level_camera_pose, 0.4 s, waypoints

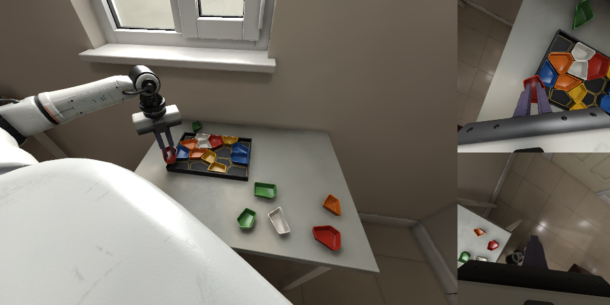R 485 254 -17, 1 100 0, 24 0 -97, 0. L -216 450 438, -1 100 1, 90 1 44, 14. Base. Head 40 46. Camera 516, 0 72 69, 100 0 0
R621564246501600500524500403000 L446612359499600501590501544014 B500500500 E500500

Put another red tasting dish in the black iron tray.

R621563246500600500524500403000 L464613355499600500543500590016 E499500
